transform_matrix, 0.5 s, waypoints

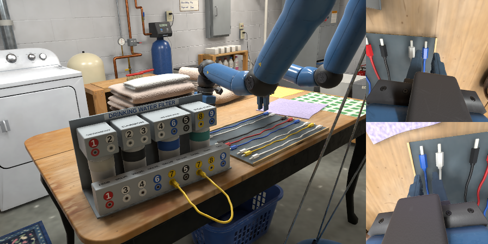R 506 -333 56, 0 -9 -100, -99 12 -1, 22. L 586 53 76, 8 14 -99, 96 -29 4, 22. Base. Camera -144 935 485, 65 -68 -33, -74 -67 -5
right matrix: -0.123 -0.992 0.002 0.506 -0.988 0.122 -0.094 -0.333 0.093 -0.014 -0.996 0.056; gripper: 0.022
left matrix: 0.283 0.956 0.078 0.586 0.947 -0.291 0.136 0.053 0.153 0.036 -0.988 0.076; gripper: 0.022
base: 0.000 0.000 0.000

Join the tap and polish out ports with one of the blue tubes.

right matrix: -0.182 -0.983 -0.016 0.509 -0.979 0.183 -0.095 -0.355 0.097 -0.001 -0.995 0.054
left matrix: 0.204 0.979 0.017 0.584 0.974 -0.205 0.093 0.044 0.094 -0.002 -0.996 0.054
